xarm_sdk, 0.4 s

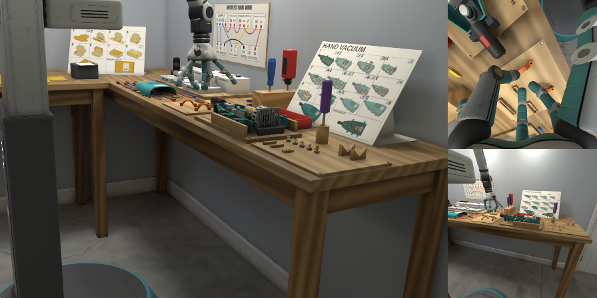R 502 81 945, 0 -10 -99, -3 99 -10, 25, tips 0 -21 146, 111 -36 131, 12 16 147, -12 16 146, -110 -36 131. Base. Camera -216 -1405 1179, 46 84 -27, 88 -47 4
arm.set_servo_cartesian([501.9, 80.9, 945.2, -174.0, 0.0, -178.1])
arm.set_gripper_position(134)
arm.move_thumb(0.0, -20.6, 146.4)
arm.move_index(110.6, -36.1, 130.7)
arm.move_middle(11.8, 16.2, 146.5)
arm.move_ring(-12.5, 16.4, 146.4)
arm.move_little(-110.4, -35.6, 131.0)
base.move(0.0, 0.0, 0.0)

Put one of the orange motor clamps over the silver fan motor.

arm.set_servo_cartesian([503.2, 77.9, 898.3, -174.0, 0.0, -177.6])
arm.set_gripper_position(131)
arm.move_thumb(0.0, -19.8, 146.9)
arm.move_index(112.6, -37.1, 128.7)
arm.move_middle(11.5, 15.9, 146.2)
arm.move_ring(-12.3, 16.1, 146.3)
arm.move_little(-112.4, -36.6, 129.0)
